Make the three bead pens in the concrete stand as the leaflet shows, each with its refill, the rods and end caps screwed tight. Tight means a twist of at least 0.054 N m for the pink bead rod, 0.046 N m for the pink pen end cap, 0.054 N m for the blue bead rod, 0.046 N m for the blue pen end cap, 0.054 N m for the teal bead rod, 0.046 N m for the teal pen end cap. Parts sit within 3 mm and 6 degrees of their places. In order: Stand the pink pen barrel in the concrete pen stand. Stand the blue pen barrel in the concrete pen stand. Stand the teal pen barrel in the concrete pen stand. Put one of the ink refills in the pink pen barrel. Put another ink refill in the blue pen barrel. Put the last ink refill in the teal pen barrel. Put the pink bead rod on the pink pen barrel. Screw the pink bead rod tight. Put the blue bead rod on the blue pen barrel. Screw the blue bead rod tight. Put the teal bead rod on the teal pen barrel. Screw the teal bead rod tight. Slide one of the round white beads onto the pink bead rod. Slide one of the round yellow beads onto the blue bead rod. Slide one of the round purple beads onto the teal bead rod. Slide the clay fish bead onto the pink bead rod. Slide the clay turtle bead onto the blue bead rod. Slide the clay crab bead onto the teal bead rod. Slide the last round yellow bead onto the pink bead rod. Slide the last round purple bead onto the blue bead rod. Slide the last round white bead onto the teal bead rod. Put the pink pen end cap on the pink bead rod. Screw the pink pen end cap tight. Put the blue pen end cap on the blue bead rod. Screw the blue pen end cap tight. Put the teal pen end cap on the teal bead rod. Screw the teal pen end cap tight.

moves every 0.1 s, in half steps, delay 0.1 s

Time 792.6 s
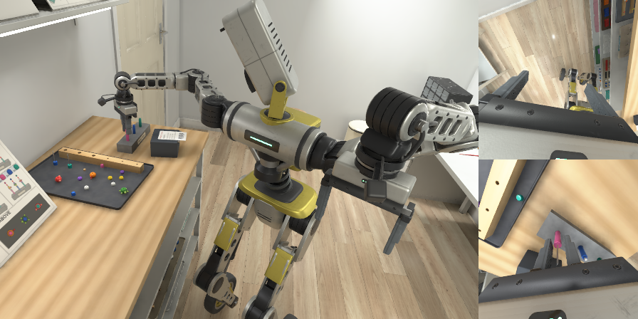C531 R398667559500600500422500563023e468612577 L557596355500600500419500558110e612562396

R500500500500390500500
R500502500500388500500e502504500
R500500500500388500500
R500500500500388500500e500502500
R500500500500388500500
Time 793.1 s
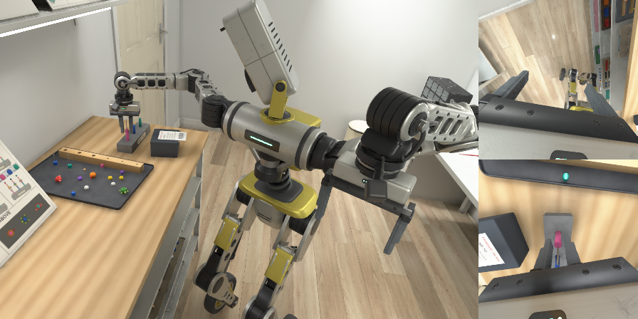C531 R398667559500600500406500467023e468612577 L557596355500600500419500558110e613561396

R500500500500388500500e502502500
R500500500500390500500
R500500500500390500500e502504500
R500500500500388500500
R500500500500388500500
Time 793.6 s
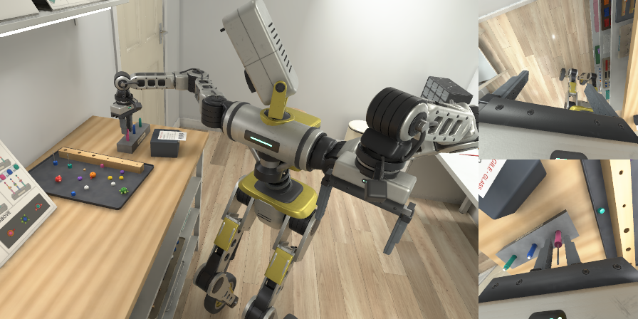C531 R398667559500600500489500401023e468612577 L557596355500600500419500558110e612562396

R500500500500390500500e502498502
R500500500500390500500
R500500500500388500500e502502502
R500500500500388500500
R500500500500388500500e500502502
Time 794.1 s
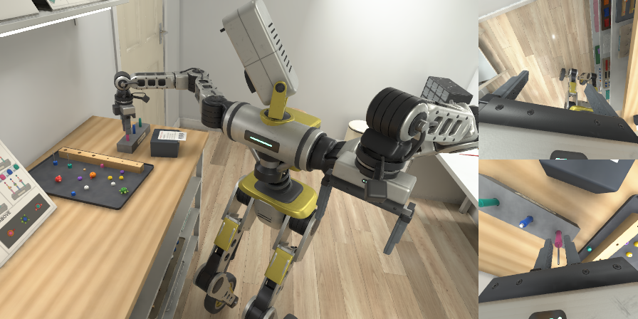C531 R398667559500600500579500439023e468611577 L557596355500600500419500558110e612562396

R500500500500390500500
R500502500500390498500e500502502
R500502500500388498500
R500500500500388500500e500502502
R500498500500388500500
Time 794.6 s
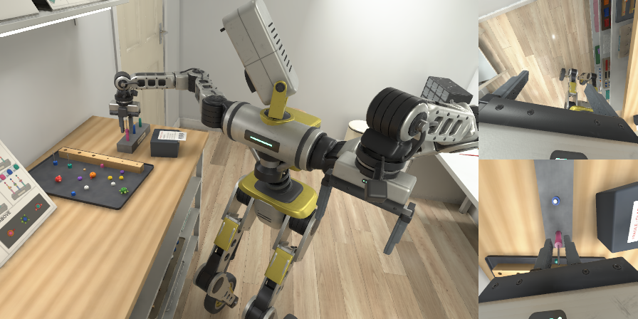C531 R398667559500600500594500535023e468611577 L557596355500600500419500558110e612561396

R500500500500388500500e500502502
R500500500500390500500
R500500500500390500500e500502502
R500500500500388500500
R500502500500396500500e498502500
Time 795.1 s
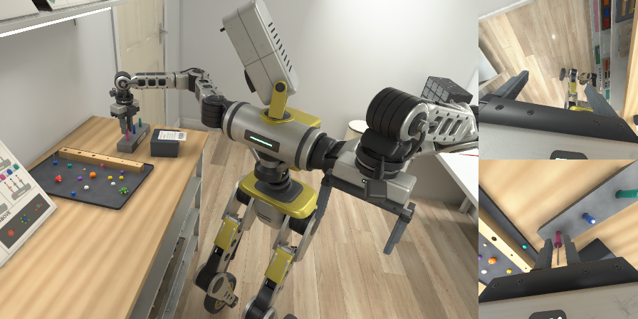C531 R398667559500600500529500596023e468611577 L557596355500600500419500558110e612561396

R500500500500434500500
hold
R500500500500496500500
hold
hold
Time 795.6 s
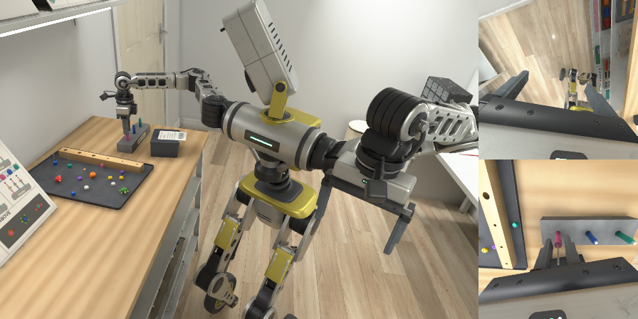C531 R398667559500600500489500599023e468611577 L557596355500600500419500558110e612561396

R500500500500500500487
hold
hold
hold
R500500500500504500497
R500504500500518500497
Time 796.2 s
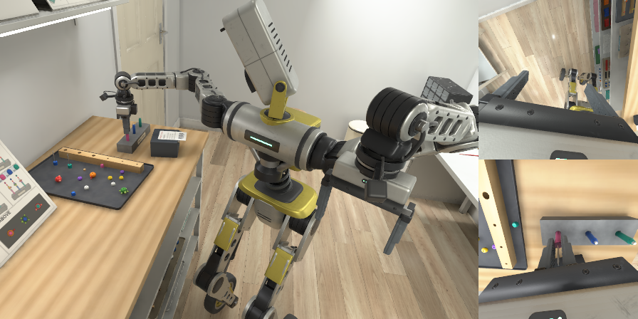C531 R398667559500600500489500599013e468611577 L557596355500600500419500558110e612561396

R500508500500536500506
R500508500500566500500e498504500
R500508500500594498500e498508498
R500508500500610498500e500504500
R500508500500612500500e502502500
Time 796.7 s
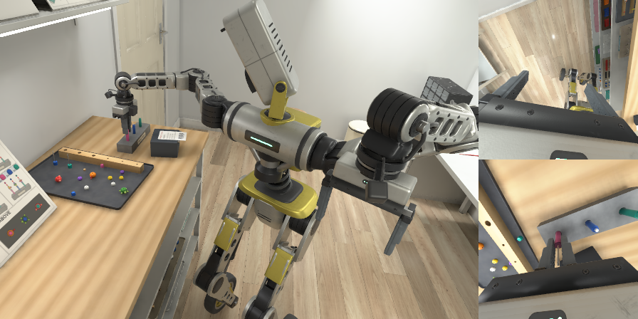C531 R398667559500600500544500590013e468612577 L557596355500600500419500558110e612562396

R500508500500612500500e500504500
R500508502500612500500e500504500
R500508502500612500500e500502500
R500506500500612500500e500502500
R500506500500614500500
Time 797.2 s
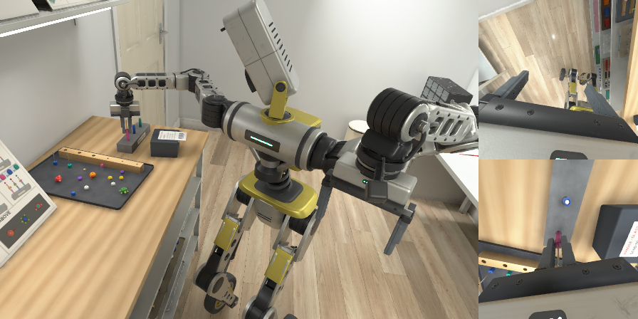C531 R398667559500600500600500510013e468612577 L557596355500600500419500558110e613561396

R500508500500614500500e500502500
R500506500500612500500e500504500
R498506500500612500500
R498506502500612500500e502502500
R500506502500612500500
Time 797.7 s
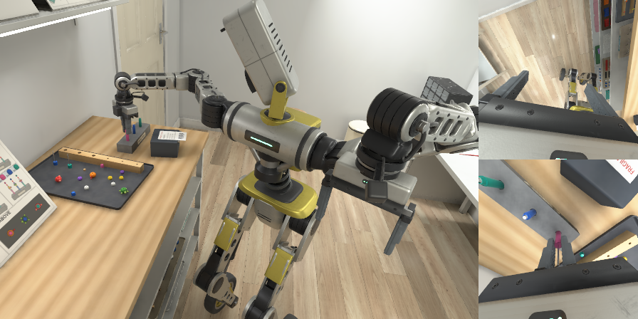C531 R398668559500600500560500420013e467612577 L557596355500600500419500558110e612561396

R500506502500612500500e500504500
R498506500500614500500
R498506500500614500500e502506500
R500506500500612500500
R500506502500612500500e504502501
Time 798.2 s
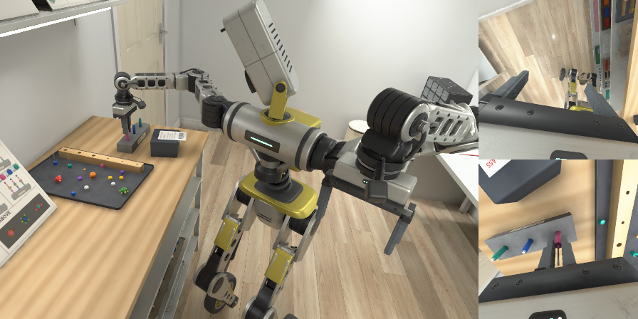C531 R398668559500600500463500407013e468612577 L557596355500600500419500558110e612561396

R500506502500612500500
R498506500500612500500e500504500
R498506500502612500500
R500506500502612500500e498508498
R500506502500614500500
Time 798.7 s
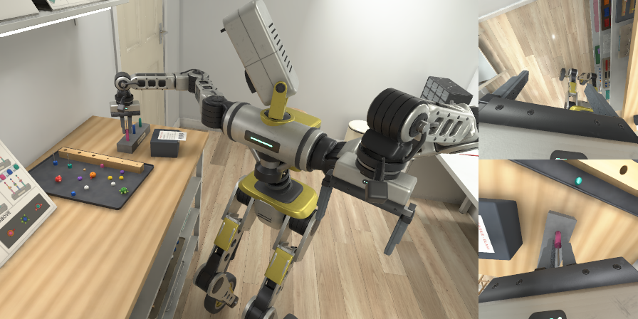C531 R398668559500600500402500482013e467613577 L557596355500600500419500558110e612562396

R500506502500614500500
R500506502500612500500e498504498
R500506500500612500500
R500506500500606500500
R500506500500568500500e500504500
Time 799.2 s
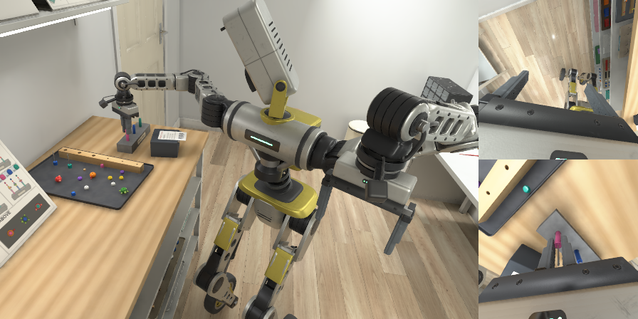C531 R398668559500600500434500575013e468612577 L557596355500600500419500558110e613561396

hold
hold
hold
R500502502500484500510
R500500502500464500500
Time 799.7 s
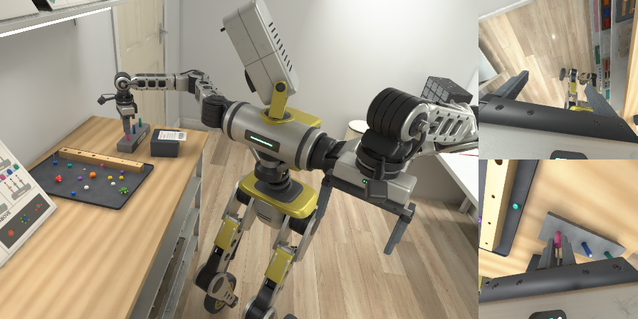C531 R398668559500600500449500586013e468613577 L557596355500600500419500558110e613561396

R498498500500432500500e500500500
R500496500500404500500
R500498500500390500500e500498500
R500500500500388500500
R500502500500388500500e498502498
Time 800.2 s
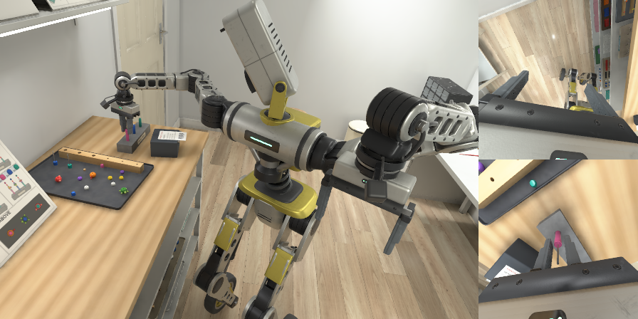C531 R398667559500600500404500527023e468612577 L557596355500600500419500558110e612562396

R500500500500388500500
R500500500500388500500e500502500
R500500500500388500500
R500500500500386500500e500500500
R500500500500386500500
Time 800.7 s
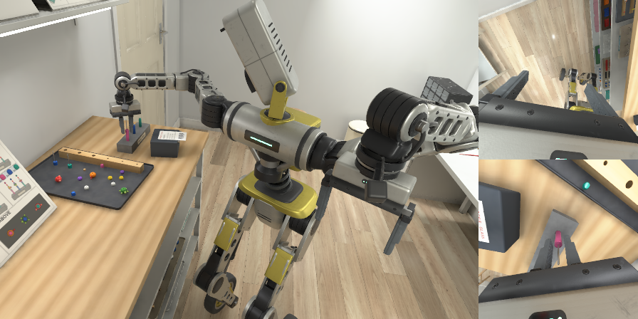C531 R398667559500600500427500431023e468612577 L557596355500600500419500558110e612562396

R500500500500388500500e500500498
R500500500500388500500
R500502500500388500500e502506500
R500502500500388500500
R500500500500388500500
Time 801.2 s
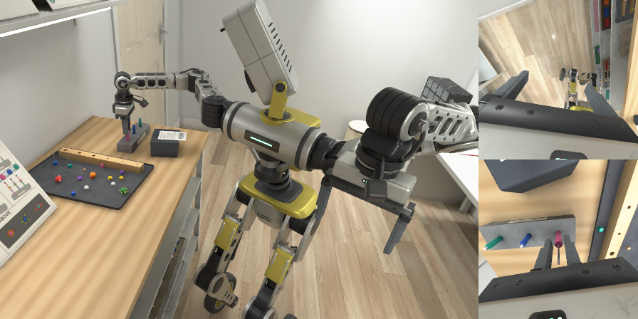C531 R398667559500600500522500402023e468612577 L557596355500600500419500558110e612561396

R500498500500396500500e500498498
R500500500500434500500
R500502500500474500500
hold
hold
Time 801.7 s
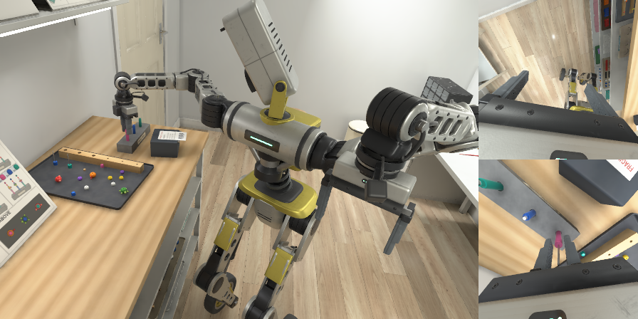C531 R398668559500600500574500433023e468612577 L557596355500600500419500558110e613561396

R500498500500502500486
hold
R500500500500500500500
hold
R500502500500502500495
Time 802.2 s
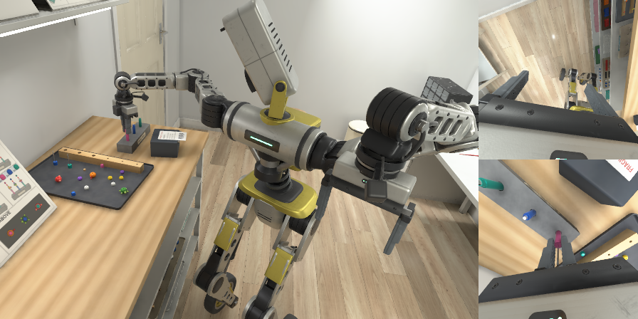C531 R398667559500600500574500432013e468612577 L557596355500600500419500558110e613561396

R500504500500516500500
R500508500500536500500
R500508500500566500500e500504500
R500508500500590500500e500506500
R500508500500602500500e500504500
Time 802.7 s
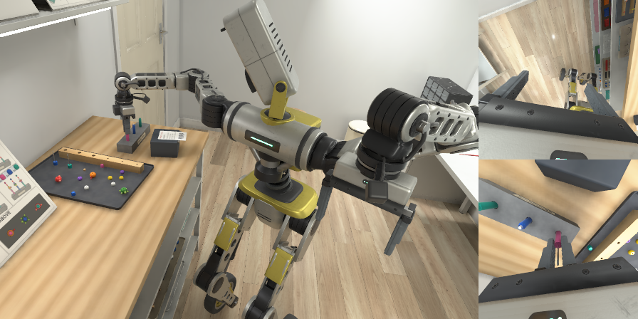C531 R398668559500600500537500407013e468612577 L557596355500600500419500558110e612562396

R500508502500606500500e500502500
R500508502500606500500e500504500
R498508500500606500500e500504500
R498508500500606500500e500502500
R500508500500606500500e500502500
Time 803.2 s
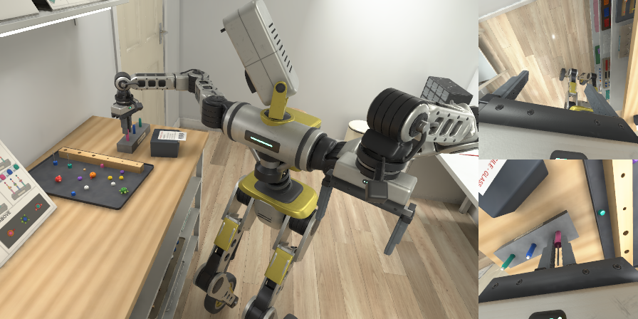C531 R398668559500600500446500416013e468612577 L557596355500600500419500558110e612562396

R500508502500606500500e500502500
R500508502498600500500e500504500
R500508508492576500500e509512502
R501506514485556499500
R501506512487570497500
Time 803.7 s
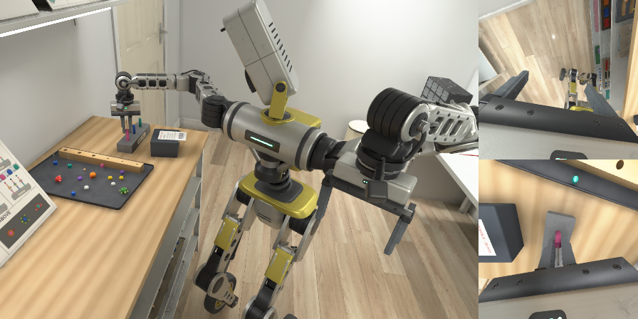C531 R398668560499600494403498477013e469614577 L557596355500600500419500558110e613561396

R500506508497598495500e504504501
R500506508500612492500e504502501
R500506508500616492500e504500501
R500506508500616492500e504498501
R501506506502610491500e500500500
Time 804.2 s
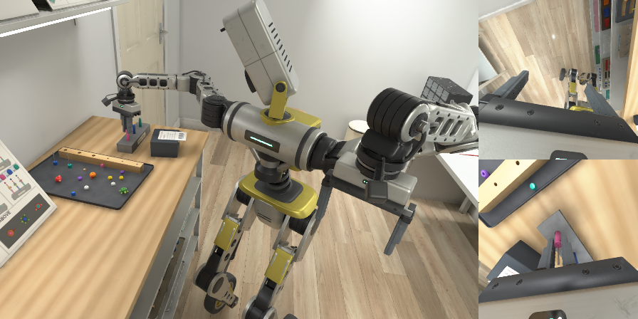C531 R398668560499600492425505566013e469614577 L557596355500600500419500558110e613561396

R500504500509570496504
R499502494516528498500
R497500495514506499500
hold
hold
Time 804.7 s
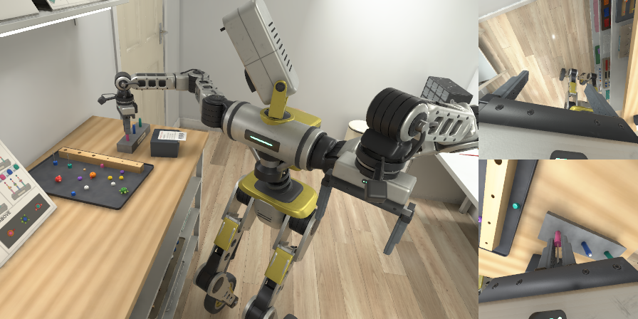C531 R398668559500600500450500586012e468612577 L557596355500600500419500558110e613561396

hold
hold
hold
R498502500500500500514
hold
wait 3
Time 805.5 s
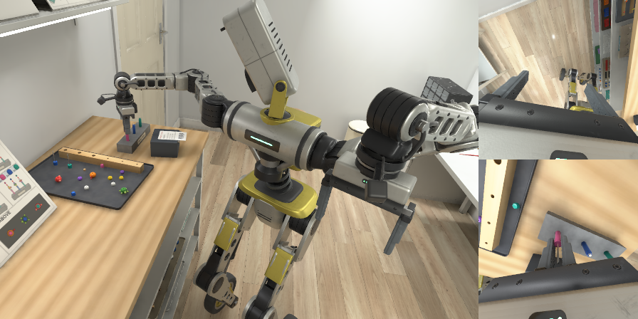C531 R398668559501600500450500586012e467612577 L557596355500600500419500558110e613561396

hold
R502490500
R502470500
R500446500
R500422500
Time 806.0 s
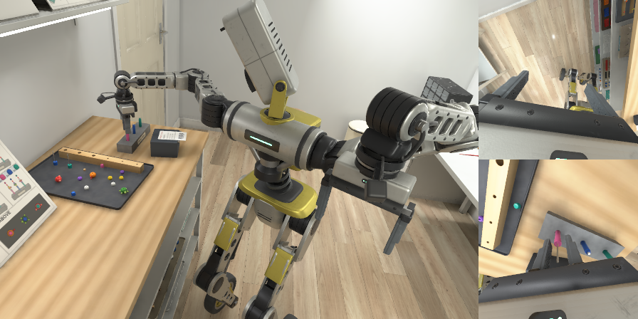C531 R398664559500600500450500586026e467610577 L557596355500600500419500558110e613561396

R493416495498500500500
R477430491498498502500e479462490
R453460482497496505500e461458482
R427498469495496507500e443476474
R410524463495494507500
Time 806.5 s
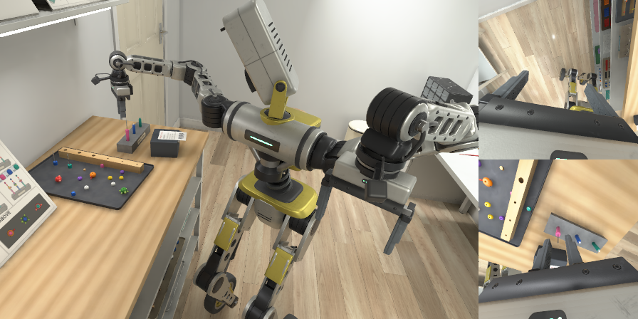C531 R388648556497600498448500586026e460602573 L557596355500600500419500558110e612561396

R405532460496494509500
R406534456494494510500
R410534449494494512500
R415534443494494512500
R420534436494494510500
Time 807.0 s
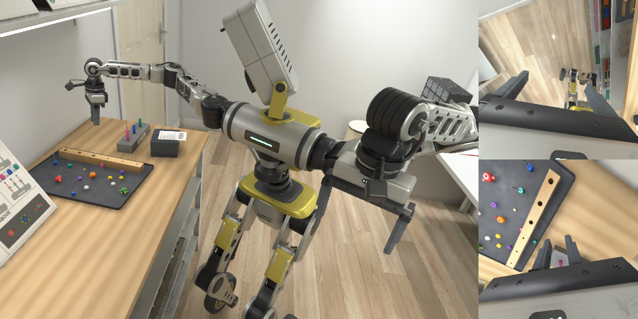C531 R366656544490599493444500583026e441606562 L557596355500600500419500558110e612562396

R426534429494494510500
R431532421494494512500
R435530423494494512500
R439530424496494509500
R450526435495494507500
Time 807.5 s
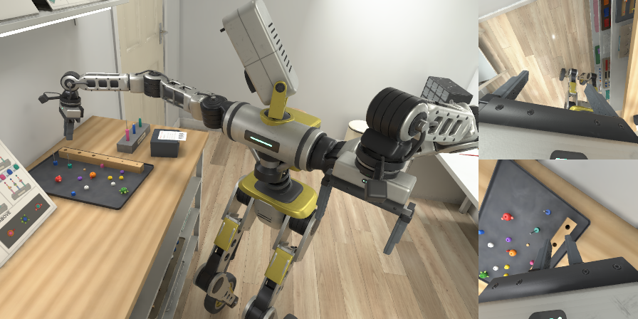C531 R348664525483598486439500579026e427612546 L557596355500600500419500558110e612562396

R464518451495496505500
R480510474497498505500
R491504488
hold
hold
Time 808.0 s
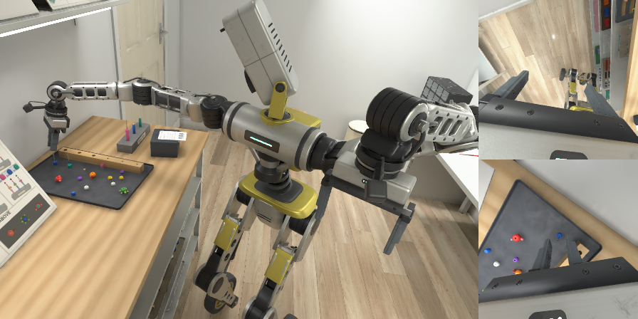C531 R341668516480597483437500578026e423614539 L557596355500600500419500558110e612562396

hold
hold
R500512500
R502526500
R502534500
R500536500
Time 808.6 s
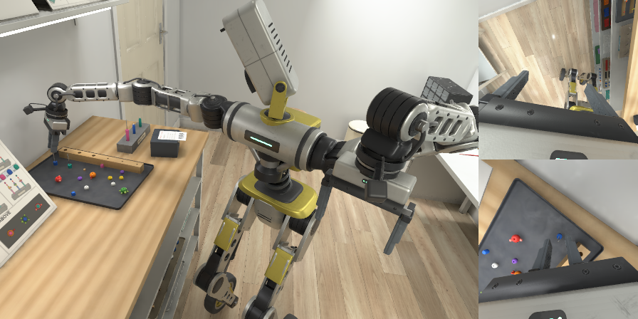C531 R342671516480597484437500578026e423614539 L557596355500600500419500558110e612562396

R500538500
R500538500
R500536500
R500532500
R500526500
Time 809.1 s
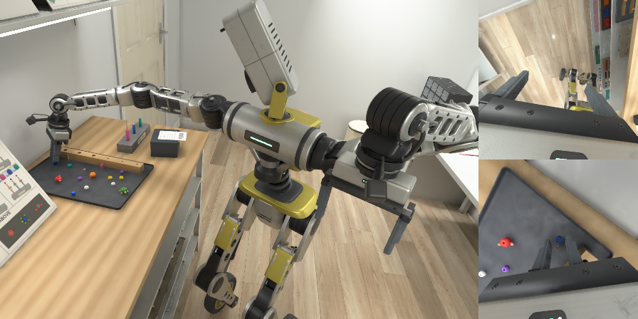C531 R341681516480597483437500578026e423617538 L557596355500600500419500558110e612562396

R500520500
R500510500
R500504500
hold
hold
R500500500500500500482
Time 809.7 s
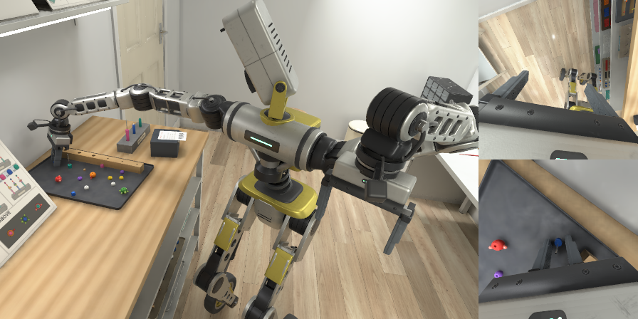C531 R341685516480597483437500578026e422618537 L557596355500600500419500558110e612562396

hold
hold
hold
R500496500
R500478500
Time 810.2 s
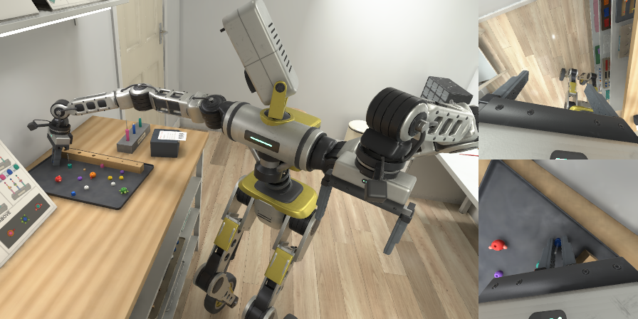C531 R341685516480597484437500578013e422617537 L557596355500600500419500558110e612562396

R500458502
R508444506500494500500
R516442515500486500500
R527456527500474500500
R535476535500466500500
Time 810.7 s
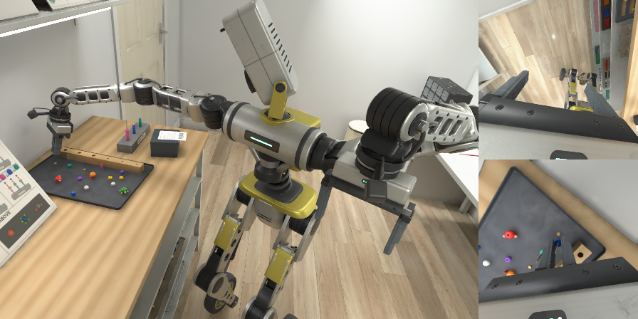C531 R345672519481597482429500571013e426613543 L557596355500600500419500558110e612562396

R540486538500462498500
R542488540500460498500
R542488540500460500500
R540488542500460500500e524492533
R540488542500460500500e526496531
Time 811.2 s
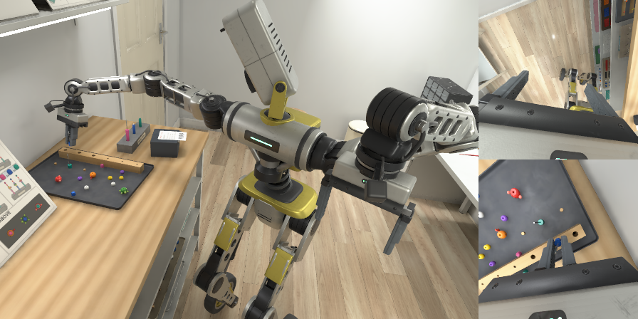C531 R355668530489597477409499541013e433609553 L557596355500600500419500558110e612562396

R540488540500460498500
R542488540502462498500
R542488542500462500500
R542488542500460500500
R540488542500460500500
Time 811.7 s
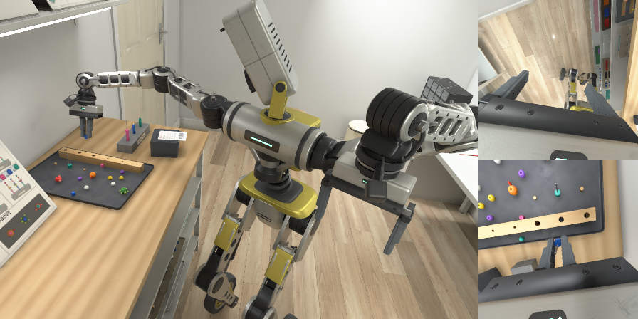C531 R366665541498597474400500506013e439606560 L557596355500600500419500558110e612562396

R540488540500460500500
R540486542500462500500
R541486544500462498500e520498516
R541488544500460498500e518500514
R540490542500460500500e520498516
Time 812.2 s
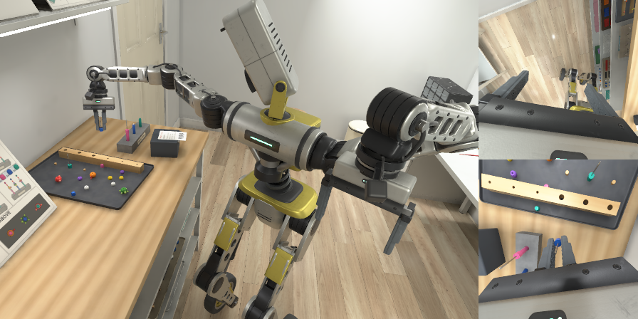C531 R378662553509596475406500466013e445605565 L557596355500600500419500558110e613561396

R542488542502460500500e526496517
R543486544502462500500
R541488544500462500500
R541488544500460500500
R541488544500460500500
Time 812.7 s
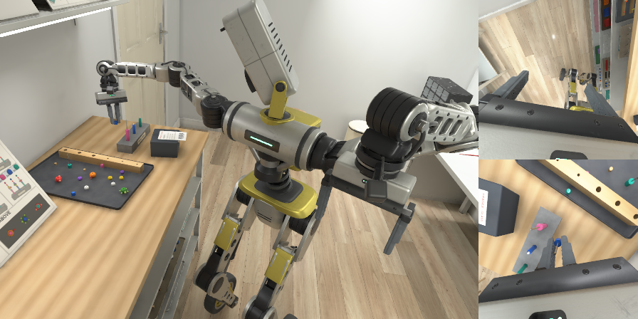C531 R388659564516597480422500438013e452603569 L557596355500600500419500558110e613561396

R540488542500460500500
R538488542500462498500
R538488542500462498500
R536492539500466500500
R524504525502476500500
